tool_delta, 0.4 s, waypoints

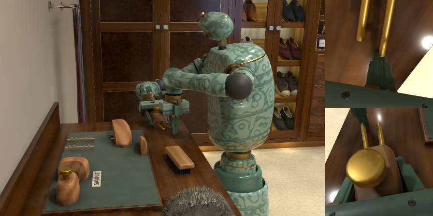R -13 482 1491, 31 51 -80, -93 0 -36, 55. L 49 476 1381, 1 100 0, 94 -1 34, 0. Base. Camera 499, 0 27 96, 100 -1 0

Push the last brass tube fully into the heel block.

R504498507499501500490 L505489498500502500501 B500500500
